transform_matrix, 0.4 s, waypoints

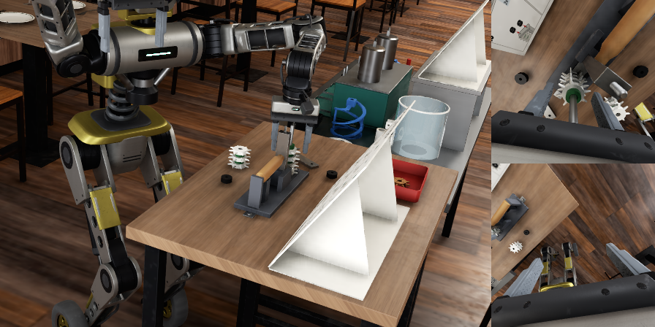R 445 -260 365, 0 0 -100, 0 -100 0, 110. L 505 146 87, 0 0 -100, -61 -80 0, 66. Base. Camera 1616 -908 741, -70 58 -42, 60 79 10
right matrix: 1.000 -0.001 0.000 0.445 -0.001 -1.000 0.001 -0.260 0.000 -0.001 -1.000 0.365; gripper: 0.110
left matrix: 0.796 -0.606 0.001 0.505 -0.606 -0.796 0.000 0.146 0.001 -0.001 -1.000 0.087; gripper: 0.066
base: 0.000 0.000 0.000

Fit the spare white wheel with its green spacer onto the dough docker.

left matrix: 0.796 -0.606 0.000 0.505 -0.606 -0.796 0.001 0.146 0.000 -0.001 -1.000 0.150
